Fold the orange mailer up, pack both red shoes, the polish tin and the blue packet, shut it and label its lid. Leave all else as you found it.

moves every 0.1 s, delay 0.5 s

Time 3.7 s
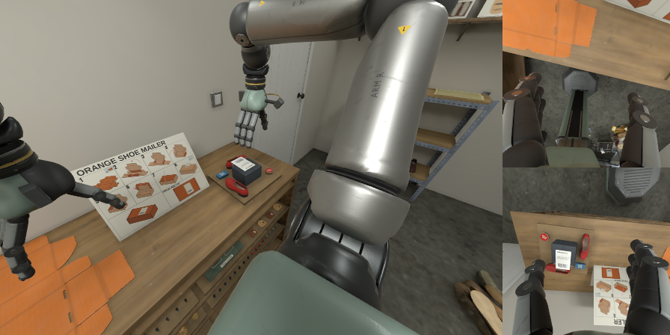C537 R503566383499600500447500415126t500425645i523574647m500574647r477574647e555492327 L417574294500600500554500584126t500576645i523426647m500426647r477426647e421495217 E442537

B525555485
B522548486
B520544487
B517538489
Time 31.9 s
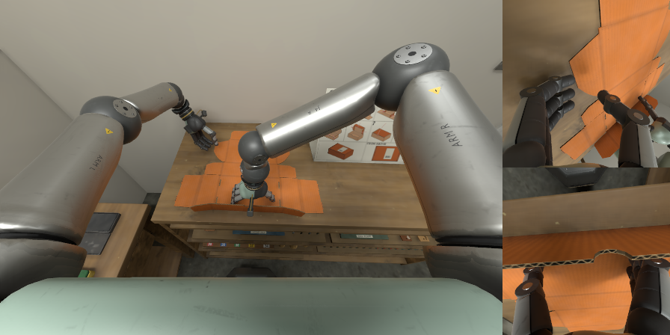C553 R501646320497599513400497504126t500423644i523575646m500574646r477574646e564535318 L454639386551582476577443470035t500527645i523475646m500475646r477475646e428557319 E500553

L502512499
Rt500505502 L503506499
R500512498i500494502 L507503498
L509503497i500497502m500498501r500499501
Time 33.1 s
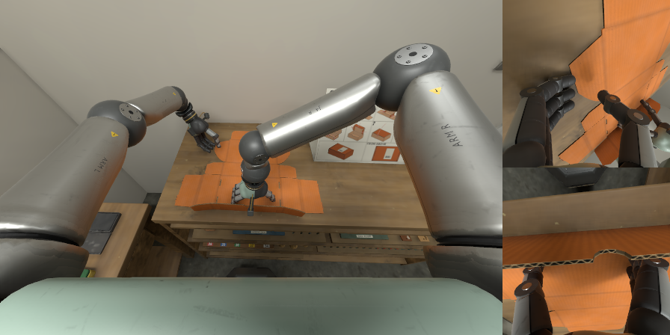C553 R502646320497599513400497505126t500423644i523575646m500574646r477574646e565536318 L457642387551583476577444470035t500527645i523473647m500474647r477474647e430559319 E500553

Ri500492503 L502497495517500499500i500507499
Rt500507503 L502499495518499498500i500509498r500500499
Rt500508503 L503501496517497497500i500510498
Ri500491503 L503502497515495497500i500511498
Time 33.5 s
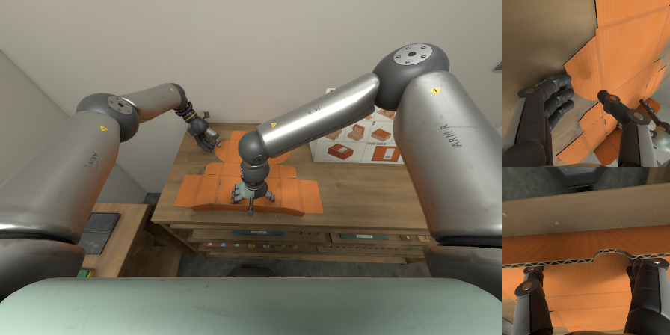C553 R501646320498599513400497505126t500423644i523575646m500574646r477574646e564535318 L458641386551584482577446466036t500527645i523468648m500474647r477474647e424552318 E500553

L503500498510497498500i500511497
Li500511497
L503500500i500511497
Rt500509504i500491504 Li500511497
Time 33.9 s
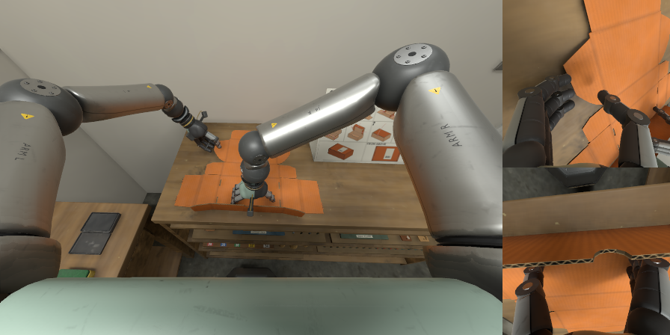C553 R502646320498599513400497505126t500423645i523575646m500574646r477574646e565535318 L459641384553585505577455455035t500527645i523469648m500474647r477475647e403546310 E500553

L504500499500499499500i500511497
Ri500490504 L505500499500492495500i500512497
Rt500509503 L507501500501484491500
L507501500500480490500
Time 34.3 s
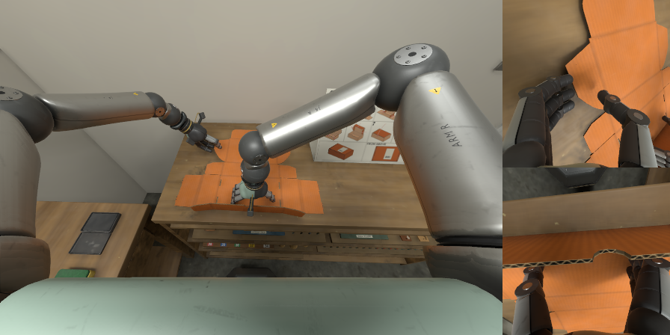C553 R502646320498599513400497505126t500423644i523575646m500574646r477574646e565535318 L459641384554583515578458454035t500527645i523472647m500474647r477475646e397546307 E500553

Rt500509503 L506500500499480490500i500511498
L505500501499481490500i500510498
Rt500510504i500489504 L503500502498482490500m500502499
L501500503497482490500i500507498m500503499
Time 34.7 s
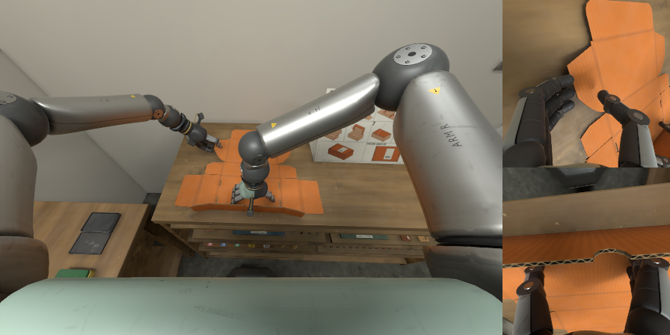C553 R502646320498599513400497505126t500424645i523575646m500574646r477574646e565535318 L460641385556579523581453464035t500527645i523474646m500474647r477475646e392549304 E500553

L499501504495482491500i500495501m500505499
L500504504490489493500i500492502m500505499
Rt500511504 L502505505485497495500i500492502m500505499r500502500
Ri500488504 L506506504483505495500i500495501m500505499
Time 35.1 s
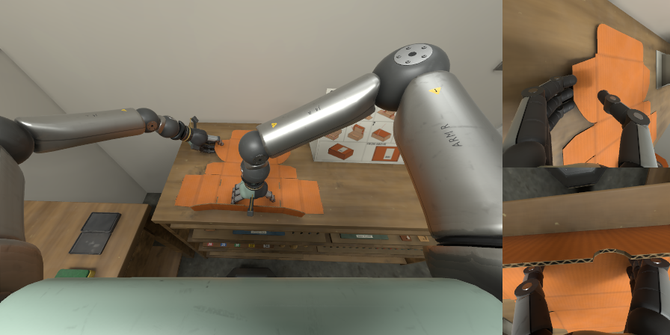C553 R502646320498599513400497505126t500423644i523575646m500574646r477574646e565535318 L461640386558572539580441489039t500527645i523482645m500471647r477474646e385555298 E500553

L510505502483510494500
L512504498486514494500m500504500
Ri500487505 L514502495491516494500r500500501
L513499495496517494500m500501500
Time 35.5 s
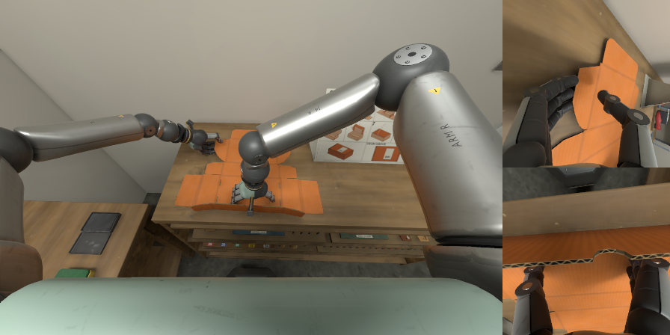C553 R502646320498599513400497505126t500424645i523575646m500574646r477574646e565536319 L460641388558572539574434510036t500527645i523477646m500473646r477474646e385557299 E500553

Rt500511504 L512498496499516494500m500498500
L507499498500510496500
Ri500486505 L503499499500503498500
hold
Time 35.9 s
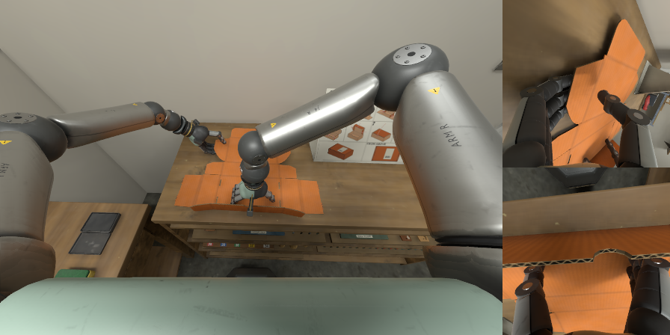C553 R501646320498599513400497505126t500424645i523575646m500574646r477574646e564535318 L465642387569571512571430510032t500527645i523475646m500477646r477475646e397558307 E500553

hold
L506486499500503496500t500501499i500498500m500498500r500500499
Ri500485505 L510473497500505492500t500505499i500495500m500494500r500496499
Rt500512504 L508466498500504489500t500508500i500492500m500491500r500492499
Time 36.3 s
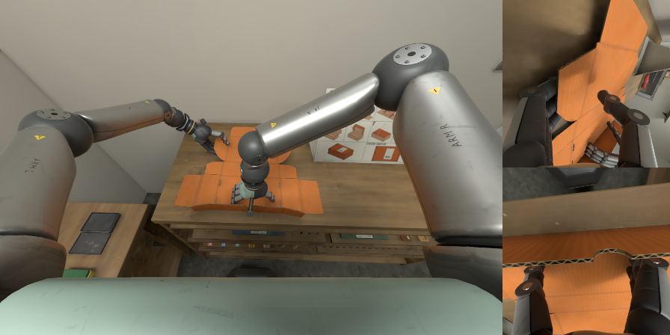C553 R501646320498599513400497505126t500424645i523575646m500574646r477574646e564535318 L468641385574567500567426500035t500527645i523475646m500475646r477474647e404559311 E500553

L501467499499501486500t500511500i500490500m500490500r500491499
Ri500484505 L497467499498500478500t500512500i500489500m500489500r500490498
L493469496498500471500t500512500i500489500m500490500r500491498
L490469491498500468500t500508500
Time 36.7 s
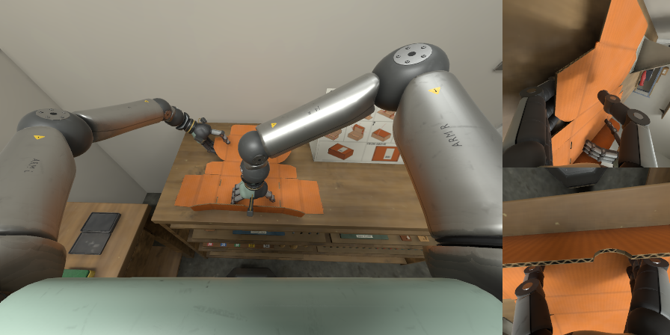C553 R501646320498599513400497505126t500424645i523575646m500574646r477574646e565535318 L470636385578563497563422497038t500528645i523473646m500473646r477470647e403558311 E500553

L489467488498500469500r500501500
Ri500483505 L491466485498500475500r500506501
L494465483499500482500r500509501
Rt500512505 L496468480499500491500r500511501
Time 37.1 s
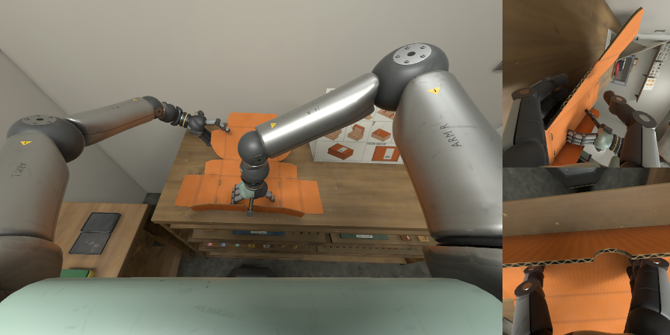C553 R501646320498599513400497505126t500424645i523575646m500574646r477574646e564535318 L470621384593535495535406498061t500540645i523461647m500461646r477451646e397565307 E500553

L499476476499500497500r500511501
Rt500513505i500483506 L501485472r500510501
Ri500483506 L503494469500501500500r500509501
L510506472500506505500
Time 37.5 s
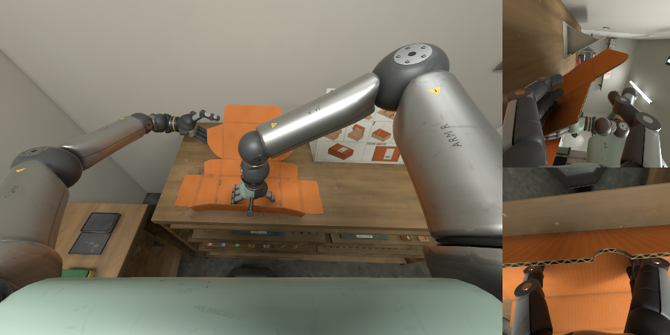C553 R501646320498599513400497505126t500424644i523575646m500574646r477574646e565535318 L466605378600499495499400499069t500544645i523457646m500457646r477449645e389576298 E500553

L518518478501511511500r500505500
Ri500482505 L529529483503514520500r500501500
L534537486505514529500r500499500
L536540486508511537500r500497500e531454536
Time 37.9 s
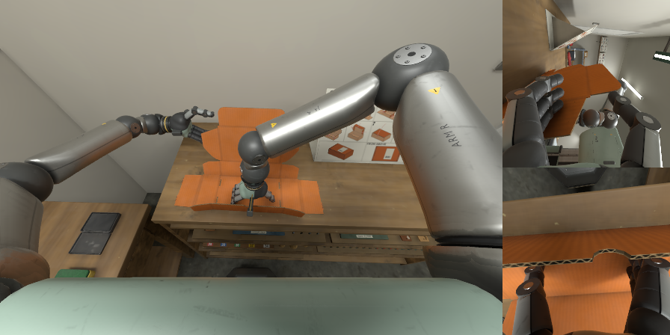C553 R501646320498599513400497505126t500424645i523575646m500574646r477574646e565535318 L466598366600497495497400500069t500544645i523457646m500457646r477458647e379575288 E500553

L535541485510507540500r500495500
Ri500482506 L533534480509496538500r500494500
Rt500513504 L533525476508486534500r500494500
L526515478506487526500r500494501
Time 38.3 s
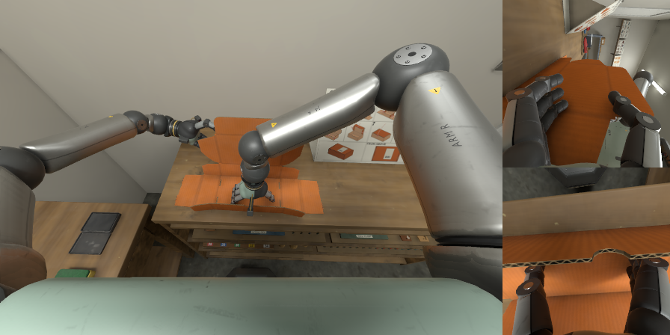C553 R501646320498599513400497505126t500424645i523575646m500574646r477574646e565535318 L477610358594525477524403494070t500544645i523457646m500457646r477464646e385563298 E500553

Ri500481506 L521509482503491520500
L517508486501494515500
Ri500480506 L515510485500495512500
L512515483499494508500r500503501
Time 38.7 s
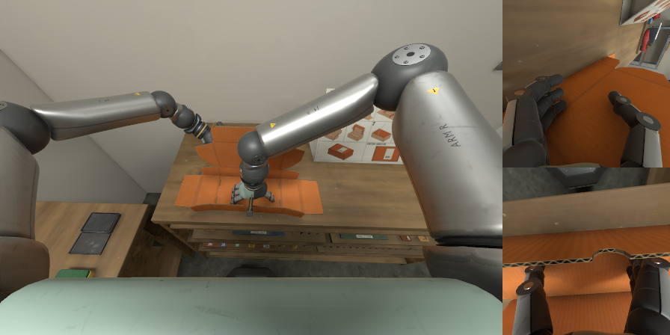C553 R501646320498599513400497505126t500424645i523575646m500574646r477574646e564535318 L490626351567573487571431486070t500544645i523457646m500457646r477459646e393549305 E500553

L510517480499494504500r500505501
L507513485499496501500r500507501
Lr500508501
Ri500480506 Lr500510502
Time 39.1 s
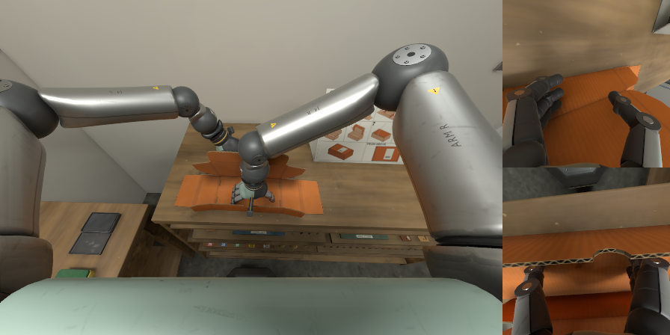C553 R501646320498599513400497505126t500424645i523575646m500574646r477574646e564535318 L496630346547588496588453490070t500544645i523457646m500457646r477452646e402543310 E500553

Ri500480506 Lr500511502
Lr500512502
Lr500513502
Rt500514505i500479506 Lr500514502
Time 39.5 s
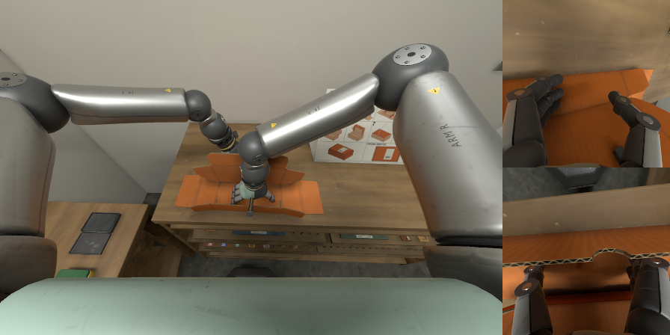C553 R501646320498599513400497505126t500424645i523575646m500574646r477574646e565536318 L498632344541591500591459492070t500544645i523457646m500457646r477451645e405543311 E500553

Lr500515502
Lr500516502
L506508489r500515502
Lr500512501
hold
L504506492t500498500i500502500m500502500r500507500
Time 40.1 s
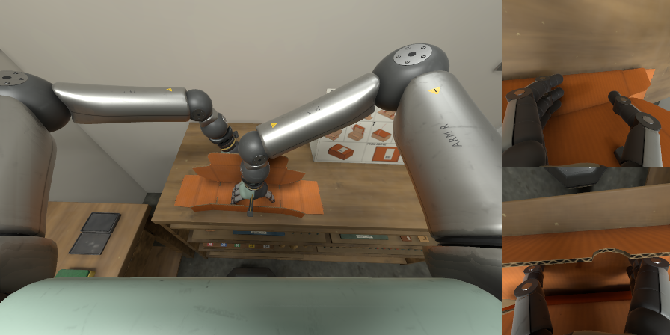C553 R501646320498599513400497505126t500424645i523574646m500574646r477574646e565535318 L498632343540592500591460492070t500544645i523457646m500457646r477453646e406542311 E500553

L503501497497500495500t500495500i500505500m500505500
L499494504497502492500t500491500i500509500m500509500r500507500
Ri500478506 L488490514497503485500t500489500i500511500m500511500r500507501
Rt500514505 L478489521496503478500t500488500i500512500m500512500r500509501
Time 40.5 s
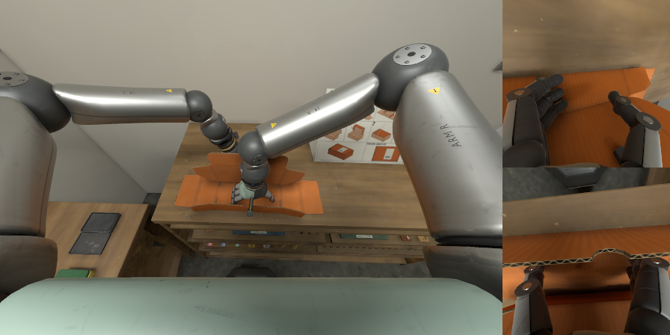C553 R501646320498599513400497505126t500424645i523575646m500574646r477574646e565535318 L498633343541591499591459492070t500544645i523457646m500457646r477463646e405543311 E500553

L474492526496501478500t500488500i500512500m500512500r500510501
Ri500477507 L476495529498499481500t500488500i500512500m500512500r500511500
L477500528499495483500t500488500i500512500m500512500r500505500
L472505527499492483500t500488500i500512500m500512500r500506500
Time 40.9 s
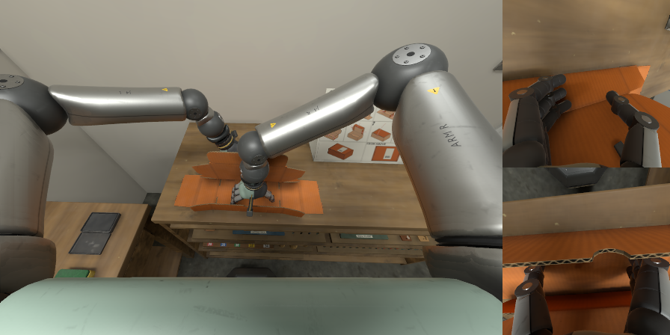C553 R501646320498599513400497505126t500424645i523575646m500574646r477574646e564535318 L497631344547588496588453490059t500539645i523463646m500463646r477470646e403543311 E500553

Rt500513505 L461508524499490482500t500497500i500501500m500501500r500503500
L451509520499489482500t500490496i500505498m500505498r500509498
L449509512500490487500t500498500i500502500m500502500r500502500
L451511505501489492500t500499500i500501500m500501500
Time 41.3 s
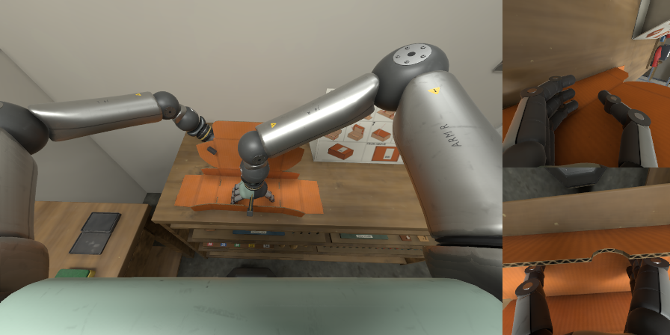C553 R501646320498599513400497505126t500425645i523574647m500574646r477574646e564535318 L486627357572569493568427493029t500525645i523478647m500478647r477483647e390553303 E500553

L453509501502476492500t500492498i500504499m500504499r500503499e465516454
Rt500512504i500478506 L453507499503462490500t500501501i500500501m500500501r500499500e457517433
L472504493503466492500t500501500i500500501m500499500
L502503489502479496500t500494498i500503499m500503499r500503499
